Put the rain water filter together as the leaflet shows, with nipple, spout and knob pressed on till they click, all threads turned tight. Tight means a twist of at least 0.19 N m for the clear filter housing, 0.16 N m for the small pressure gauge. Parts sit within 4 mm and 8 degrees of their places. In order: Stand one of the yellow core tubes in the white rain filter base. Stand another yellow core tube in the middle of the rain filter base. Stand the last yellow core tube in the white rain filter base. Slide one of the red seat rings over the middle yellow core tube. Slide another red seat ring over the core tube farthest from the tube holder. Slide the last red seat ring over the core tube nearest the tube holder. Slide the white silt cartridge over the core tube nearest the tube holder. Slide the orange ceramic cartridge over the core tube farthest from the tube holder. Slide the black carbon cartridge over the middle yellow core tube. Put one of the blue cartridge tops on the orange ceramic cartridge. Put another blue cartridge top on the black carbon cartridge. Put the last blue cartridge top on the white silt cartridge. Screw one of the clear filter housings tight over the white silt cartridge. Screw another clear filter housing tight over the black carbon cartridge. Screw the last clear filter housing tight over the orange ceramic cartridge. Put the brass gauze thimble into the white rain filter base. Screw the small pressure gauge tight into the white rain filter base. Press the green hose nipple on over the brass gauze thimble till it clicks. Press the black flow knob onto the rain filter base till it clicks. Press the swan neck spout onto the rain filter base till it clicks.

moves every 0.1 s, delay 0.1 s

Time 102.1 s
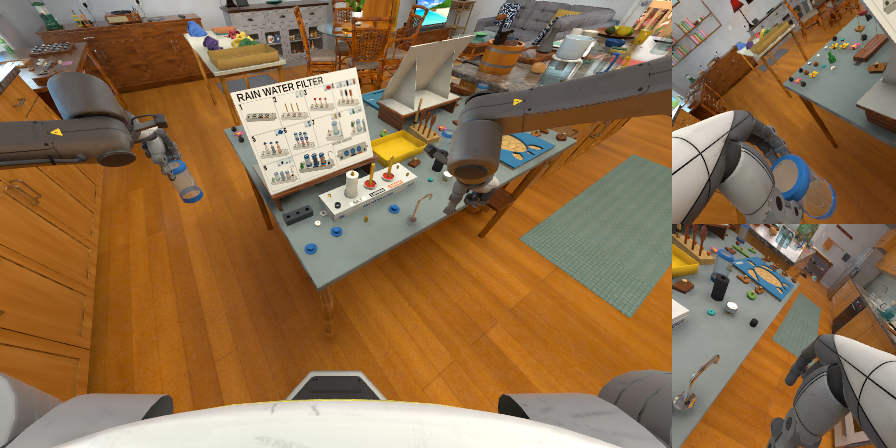C550 R580604353500600500586500550027t515520622i517581624m507547580r489544571e623511304 L390591378501600500534500406051t513484634i526416636m507418635r489453560e355524276 E500550

Lt501483498 B496428559
Lt501483498 B496429558
Lt501483498 B496432556
Lt501483498 B497434554
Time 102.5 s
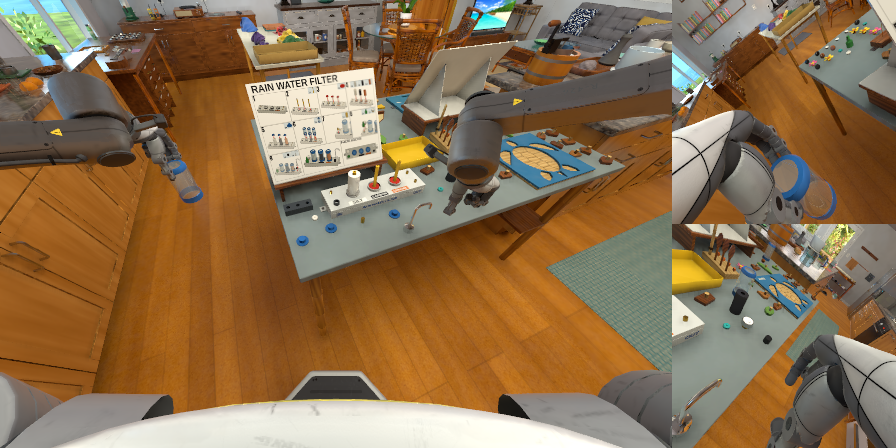C550 R580604353500600500586500550027t515520622i517581624m507547580r489544571e623511304 L390591378500600500534500406051t513484634i526416636m507418635r489453560e354524276 E500550

Lt501483498 B497437552
Lt500483497 B496441549
Lt500483497 B496444546
Lt500483497 B496448542
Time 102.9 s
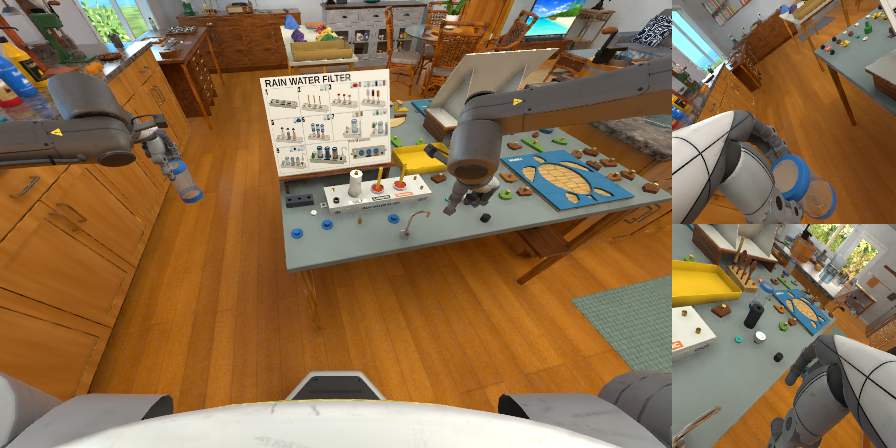C550 R579604353500600500586500550027t515520622i517581624m507547580r489544571e623511304 L389591378500600500534500406051t513484634i526416636m507418635r489453560e354524276 E500550

Lt500483498 B496453539
Lt500483498 B497458535
Lt500483498 B497462531
Lt500483498 B497467527
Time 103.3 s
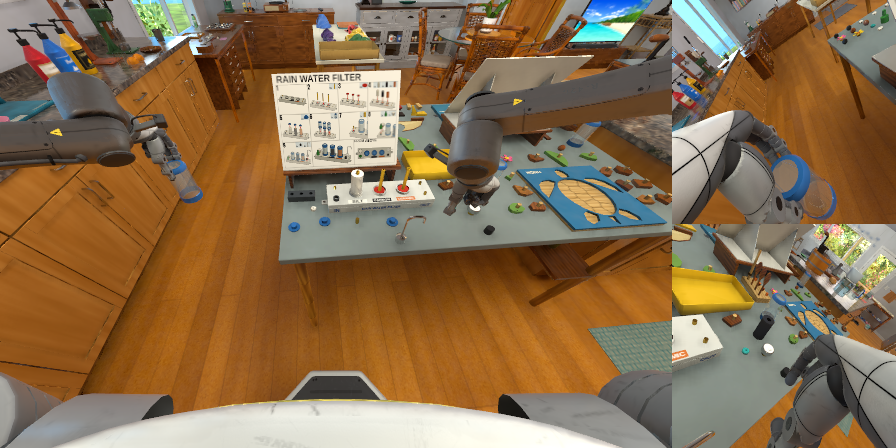C550 R579604353500600500586500550027t515520622i517581624m507547580r489544571e623511304 L389591378500600500534500406051t513484634i526416636m507418635r489453560e354524276 E500550

Lt500483497 B498473523
Lt500483497 B498478518
Lt500483497 B498484513
Lt500483498 B499489509
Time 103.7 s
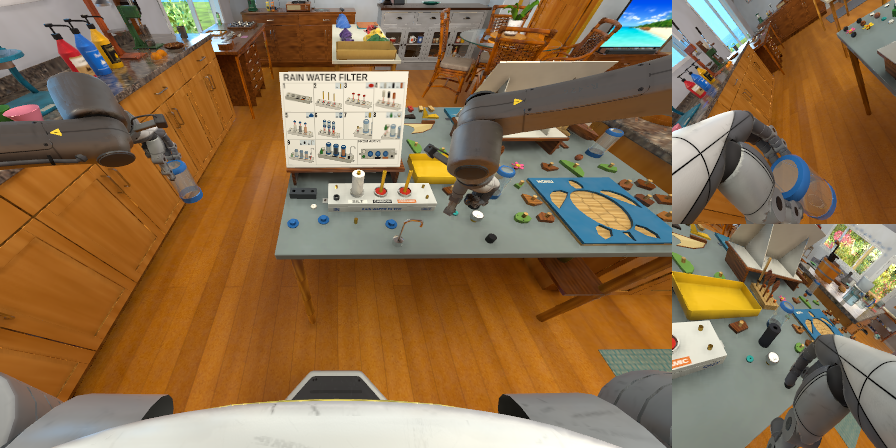C550 R579604353500600500586500550027t515520622i517581624m507547580r489544571e623511304 L389591378500600500534500406051t513484634i526416636m507418635r489453560e354524276 E500550

Lt500483498
Lt500483498
Lt500483498i500509499
Lt500483497
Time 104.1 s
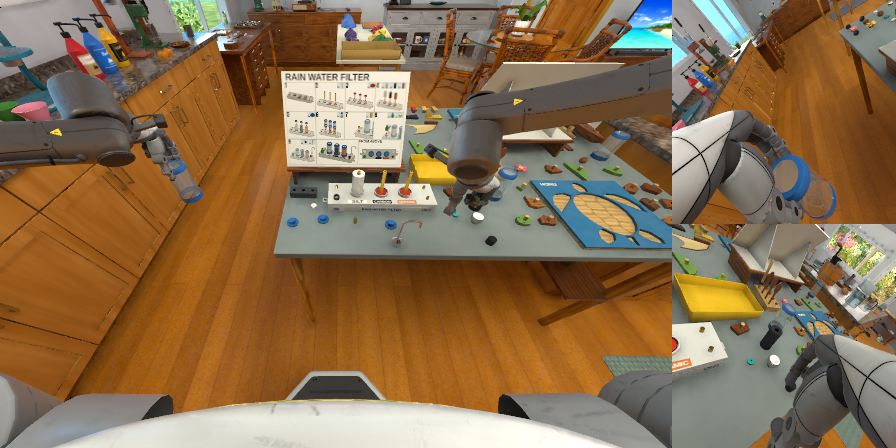C550 R579604353500600500586500550027t515520622i517581624m507547580r489544571e623511304 L389591378500600500534500406051t513484634i526416636m507418635r489453560e354524276 E500550

Lt500483497
Lt500483497
Lt500483498
Lt500483498
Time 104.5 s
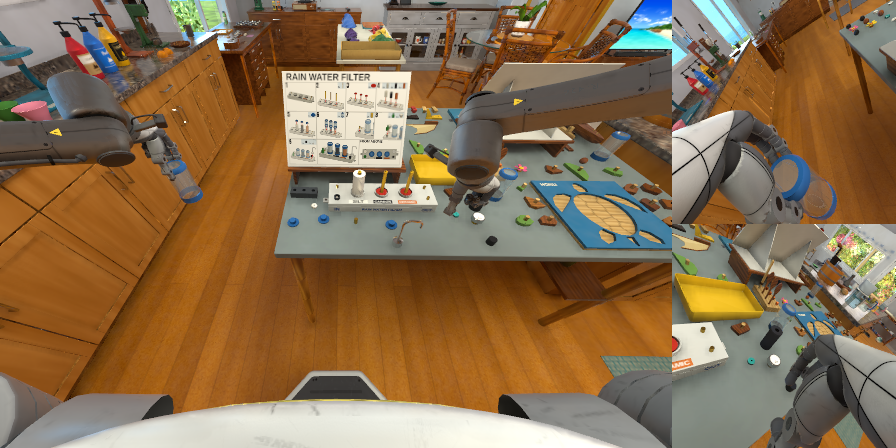C550 R580604353500600500586500550027t515520622i517581624m507547580r489544571e623511304 L390591378500600500534500406050t513484634i527416636m507417635r489453560e355524276 E500550

Lt500483498
Lt501483497
Lt501483497
Lt501483497 B502497502
Lt501483498i498509499 B506490506
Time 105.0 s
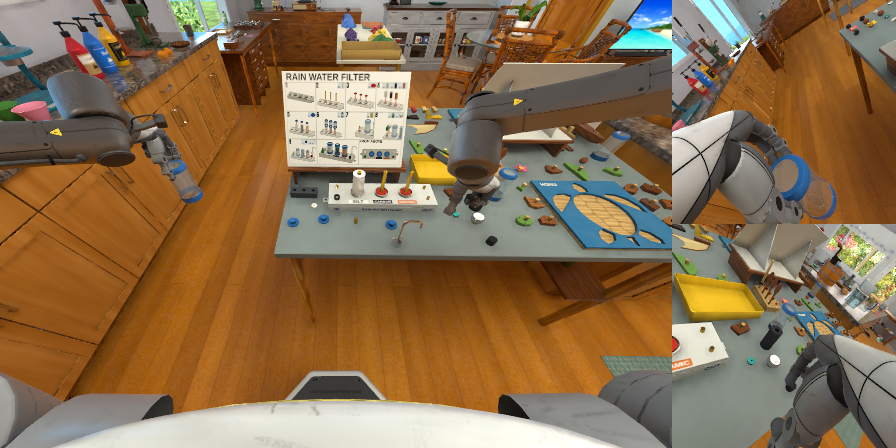C550 R580604353500600500586500550027t515520622i517581624m507547580r489544571e623511303 L390591378500600500534500406050t513484634i527416636m507417635r489453560e355524276 E500550

Lt501483498 B512482511
Lt501483498 B517474516
Lt501483498 B522467521
Lt501483497 B527460525
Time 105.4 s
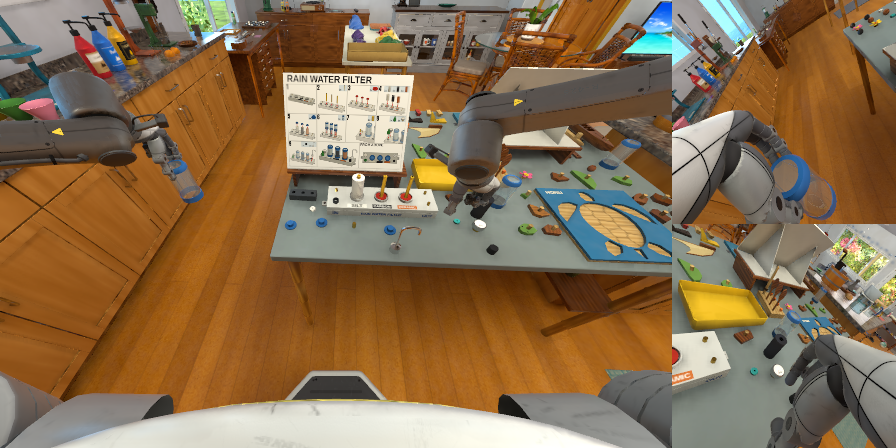C550 R580604354500600500586500550027t515520622i517581624m507547580r489544571e623511302 L390591378501600500534500406051t513484634i526416636m507417635r489453560e354524277 E500550

Lt501483497 B531455528
Lt501483497 B533451531
Lt501483498 B536447534
Lt501483498 B538444535
